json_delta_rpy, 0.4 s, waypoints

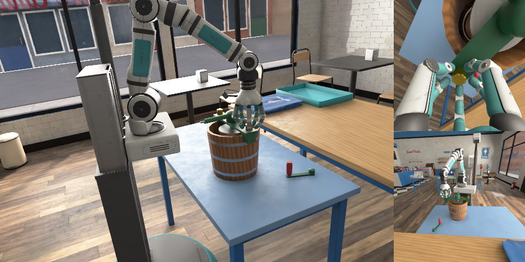R 452 -100 991, -1 0 -100, 100 -8 -1, 40, tips 0 -27 146, 26 -9 146, 16 22 146, -16 23 147, -26 -8 146. Base. Camera 38 -1109 1412, 18 91 -37, 97 -23 -10

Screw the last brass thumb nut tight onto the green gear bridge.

{"arm": {"position": {"x": 0.4, "y": -0.1, "z": -0.5}, "rotation": {"roll": 0.1, "pitch": 0.1, "yaw": 49.1}, "thumb": {"thumb_x": 0.0, "thumb_y": 0.7, "thumb_z": 0.0}, "index": {"index_x": -0.1, "index_y": 0.1, "index_z": 0.0}, "middle": {"middle_x": -0.4, "middle_y": 0.4, "middle_z": -0.4}, "ring": {"ring_x": -0.5, "ring_y": 0.8, "ring_z": -0.9}, "little": {"little_x": 0.1, "little_y": 0.1, "little_z": 0.0}}, "base": {"forward": -0.3, "left": 0.1, "turn_left": 0.0}}
